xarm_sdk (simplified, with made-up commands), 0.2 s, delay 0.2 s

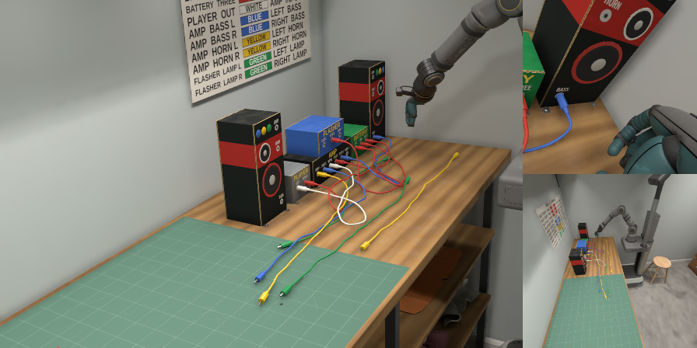R 529 -180 88, 13 8 -99, 50 -87 -1, 10, tips 15 23 90, 15 56 92, 5 36 62. Base. Camera -145 1584 664, 54 -77 -35, -83 -55 -7
arm.set_servo_cartesian([529.1, -180.1, 88.1, -179.6, -8.9, 29.8])
arm.set_gripper_position(106)
arm.move_thumb(14.7, 23.3, 90.3)
arm.move_index(14.6, 55.8, 91.7)
arm.move_middle(5.5, 36.2, 62.0)
base.move(0.0, 0.0, 0.0)

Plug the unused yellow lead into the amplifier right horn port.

arm.set_servo_cartesian([483.0, -186.4, 90.7, -186.2, 5.2, 43.7])
arm.set_gripper_position(107)
arm.move_middle(5.5, 36.2, 62.1)
base.move(0.0, -0.1, 0.0)
